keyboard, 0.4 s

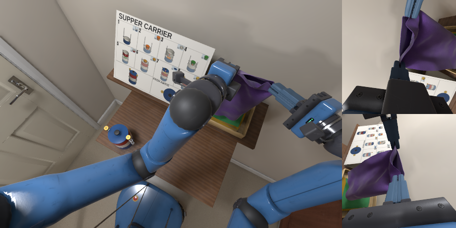R 278 363 229, -43 25 87, 19 -91 36, 2. L 168 359 284, 58 40 71, -19 91 -36, 2. Base. Camera 1037, 2 92 40, 100 -2 0

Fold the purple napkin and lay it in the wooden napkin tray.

-
